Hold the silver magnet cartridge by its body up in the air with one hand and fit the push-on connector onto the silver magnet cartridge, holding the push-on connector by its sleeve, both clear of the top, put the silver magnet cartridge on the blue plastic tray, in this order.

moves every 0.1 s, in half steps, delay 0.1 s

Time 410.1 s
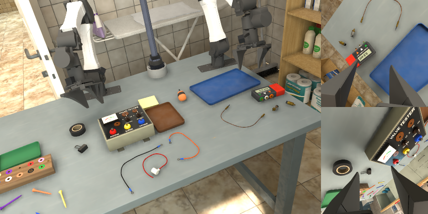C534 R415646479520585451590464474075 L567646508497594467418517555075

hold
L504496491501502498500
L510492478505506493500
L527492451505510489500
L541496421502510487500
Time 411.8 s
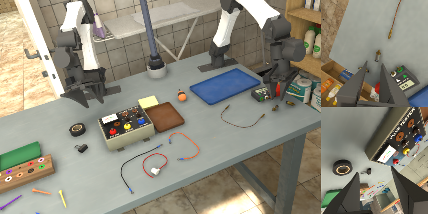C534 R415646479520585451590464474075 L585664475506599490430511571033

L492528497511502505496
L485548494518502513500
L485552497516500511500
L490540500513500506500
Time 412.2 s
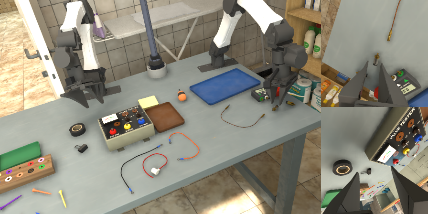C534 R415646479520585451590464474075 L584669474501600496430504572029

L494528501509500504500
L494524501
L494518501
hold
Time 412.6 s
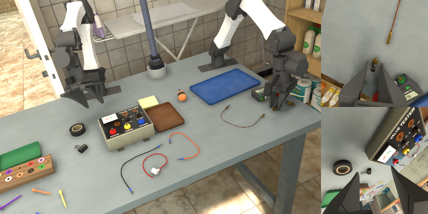C534 R415646479520585451590464474075 L584673475500600500430500572029

hold
L494512501503500502471
hold
hold
L496510499
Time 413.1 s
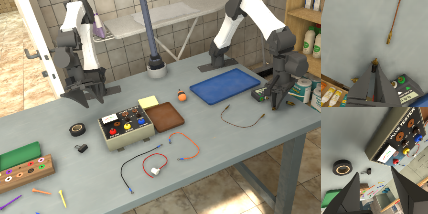C534 R415646479520585451590464474075 L584673475500600500430500572011

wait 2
R499500502 L487476498496532499500
R497500500499500502500 L474446499488564496500
L447434507485582494500
R497498500497502500500 L420432513483582493500
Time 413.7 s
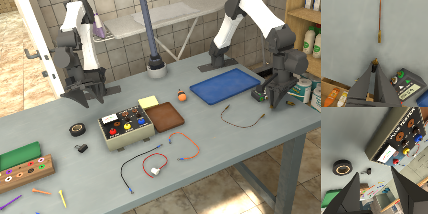C534 R415646479520585451590464474075 L581670475500600497452503588011

L400440518485582494500
R497500500 L396454520488582496500
L396470523492582497500
R497500500 L396480527495582497500
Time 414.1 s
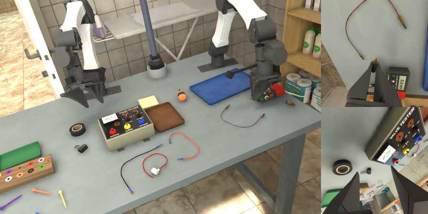C534 R415646479520585451589464474075 L563661479500599489506511599011

L391484531498582496500
L387486536500582497500
L388484534500580497500
L389486533500580497500
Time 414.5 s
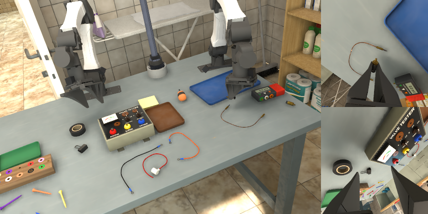C534 R415646479520585451589464474075 L545660483498599489552510585011

L389500530502582497500
R502500501 L388514527505584496500
R524496504505498496500 L394524526508582496500
R550490508513496492500 L398530531512582494500
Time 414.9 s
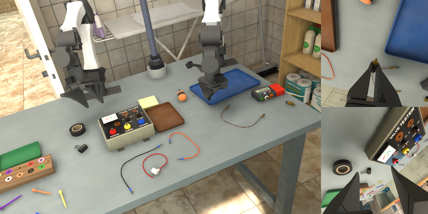C534 R415645480520585451589463474075 L521661489495600493592508539011

R580490512517494493500 L411534530513582492500
R598492510516496494500 L426540526511578491500
R606498513515498496500 L452538520511566491500
R606504516516498499500 L475534512510550492500
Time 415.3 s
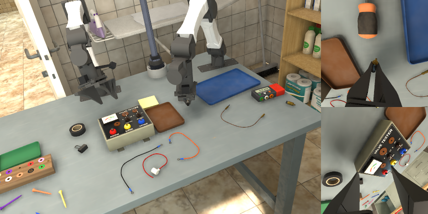C534 R432644482527588461588461474075 L504667494498600501599503487011

R608510517517498500500 L486530502505530496500
R609512518516498501500 L495530497500512497500
R608514519518498503500 L501528498500504497500
R601514519517498504500 L507532505502502497500
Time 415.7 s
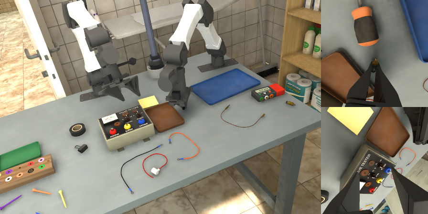C534 R453646485529591470588463472075 L502671495499600503595502470011

R565510511 L509528509505502496500
R525506506505500503500
hold
hold
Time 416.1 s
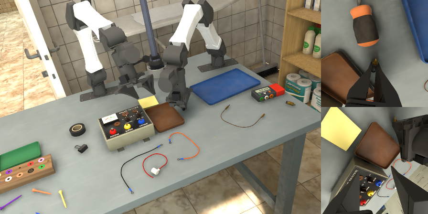C534 R464648488529593476589465471075 L502672495499600503595502470011

R501498498499502502500 L505516506
R501496498 L505508503504502498510
R500494500498502499500 L506506502
L502508501501502498507
L500504500
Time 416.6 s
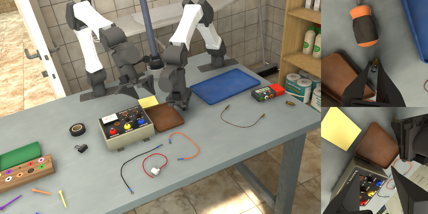C534 R465648488529593476589465471075 L502672495499600504595502470021

R499494502 L503498500
L505476496500500500500
R502494501 L507452490496502502500
R518502503505500503500 L520444489491506503500
